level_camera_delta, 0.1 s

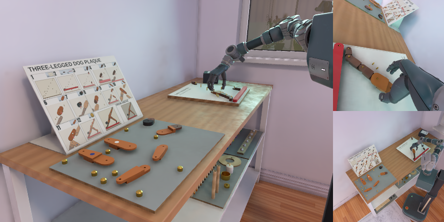R 295 312 1414, -1 100 0, -91 -1 -42, 66, tips 15 6 125, 24 87 125, 6 87 126, -10 41 66, -21 39 59. Base. Camera 368, 0 31 95, 100 0 0

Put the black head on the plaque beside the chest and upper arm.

R473477466500494500501t500500500i500500500m500500500r500500500l501500500 B500500500
